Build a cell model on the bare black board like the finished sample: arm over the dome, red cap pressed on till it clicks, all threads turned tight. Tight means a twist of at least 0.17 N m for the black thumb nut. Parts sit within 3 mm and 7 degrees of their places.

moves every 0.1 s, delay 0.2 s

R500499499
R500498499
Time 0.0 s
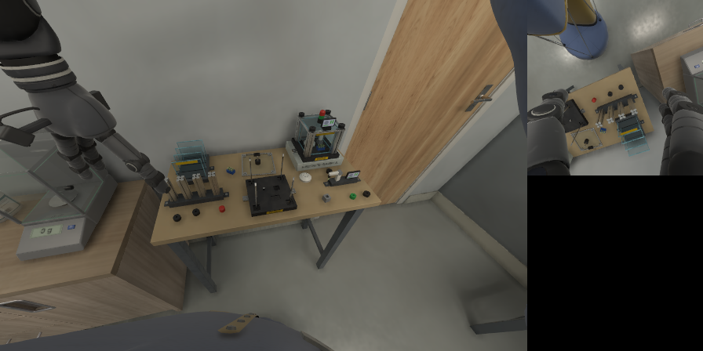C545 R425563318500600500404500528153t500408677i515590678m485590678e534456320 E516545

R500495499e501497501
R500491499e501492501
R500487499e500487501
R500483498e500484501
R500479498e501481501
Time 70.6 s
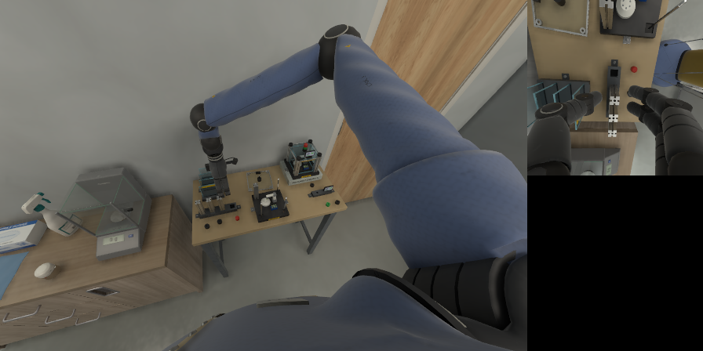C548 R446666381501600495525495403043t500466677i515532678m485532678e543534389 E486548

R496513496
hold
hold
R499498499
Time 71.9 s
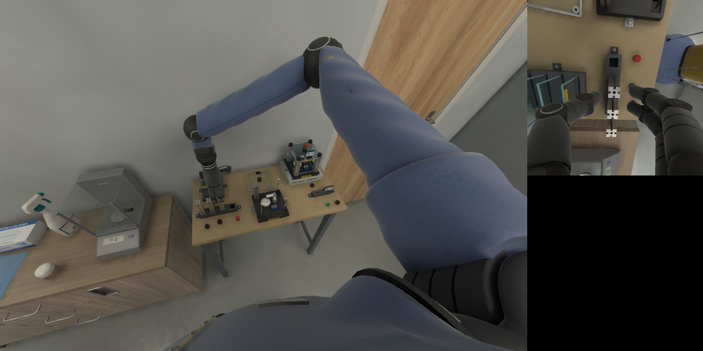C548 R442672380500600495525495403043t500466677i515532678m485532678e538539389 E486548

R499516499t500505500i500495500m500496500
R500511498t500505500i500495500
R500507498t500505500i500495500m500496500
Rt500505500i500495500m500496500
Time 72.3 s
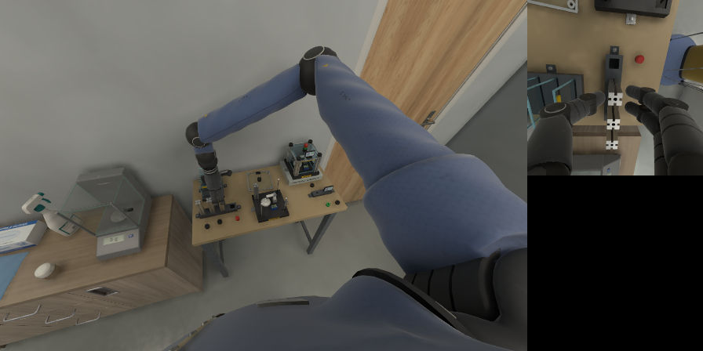C548 R442681379501600494525494403030t500473676i515525678m485527678e537544389 E486548

Rt500505500i500495500
R499499499t500499500i500495500m500496501
Rt500499500i500500499m500496501
Ri500501499m500496500
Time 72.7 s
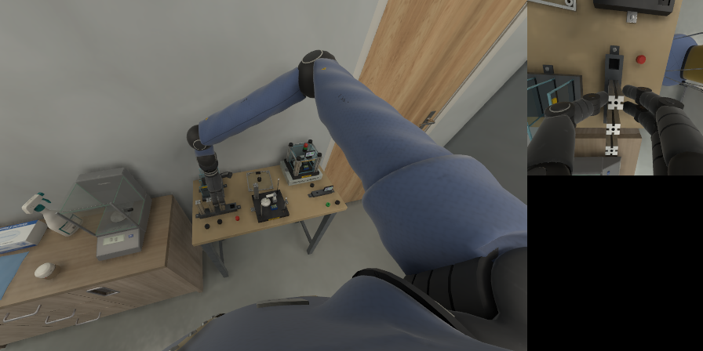C548 R442682380501600495525495403022t500478677i515521679m485523678e536545389 E486548

Rm500494500
Rt500503499i500497500m500497499
Rt500508497i500493499m500495498
Rt500512496i500490498m500492497
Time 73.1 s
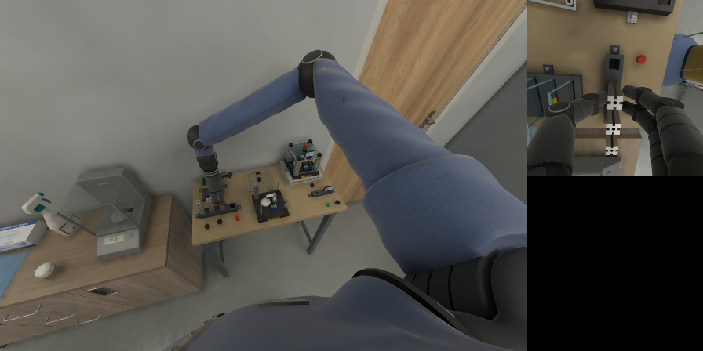C548 R442682380501600495525495403022t500476677i515521678m485519679e536545389 E486548

R499497499t500512496m500492497
R499489499t500508497i500494498m500494498
R500478498
R503464498t500509497e507476499
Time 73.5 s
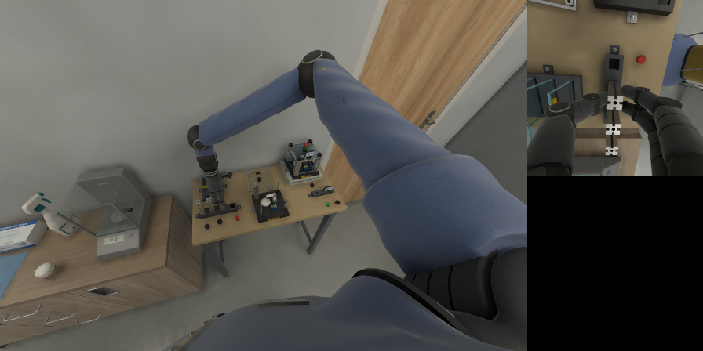C548 R442682380501600495525494403019t500478676i515519678m485519678e537544389 E486548

R507454497e511469498
R516452495i500493497m500493497
R526456492t500511496i500492497m500492497
R534460491t500512496i500491497m500491497
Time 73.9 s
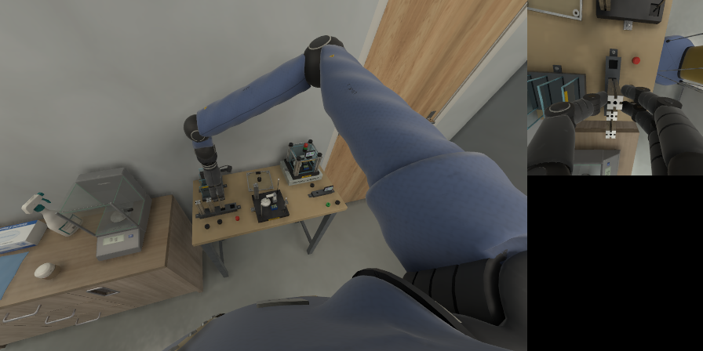C548 R445666379501600495525495403019t500478676i515519678m485519678e543532388 E486548

R536463491
R539467490e539478495
R540469489e540478493
R542472489499501499500e543480491
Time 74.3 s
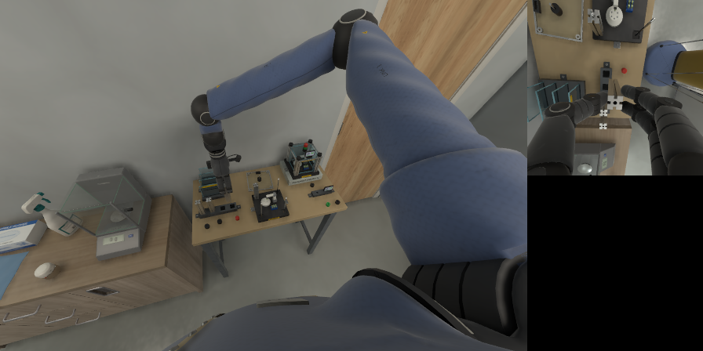C548 R459650376500600496525496403018t500478676i515519678m485519678e560521387 E486548

R544475488e546486490
R546479488e548489489
R547485488
R541496489
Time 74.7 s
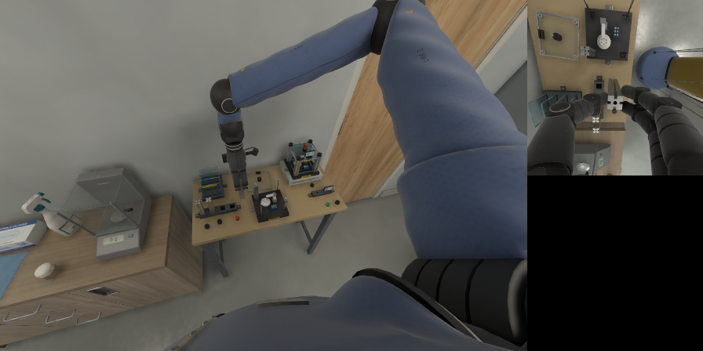C548 R477639371501600495524495403018t500478676i515519678m485519678e580514382 E486548

R532507491
R518515495
R506517497
R500511498
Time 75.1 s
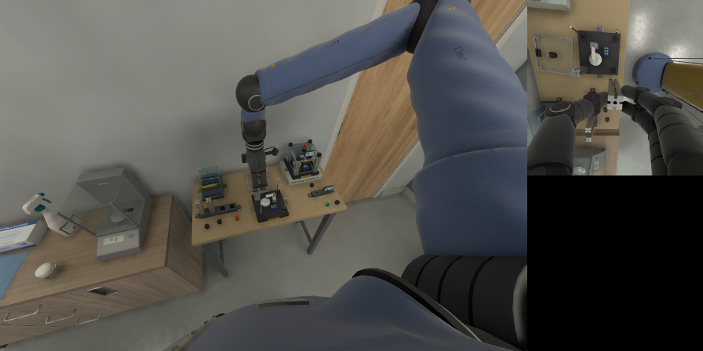C548 R493640368501600495524495403018t500478676i515519678m485519678e592516380 E486548

hold
hold
hold
hold
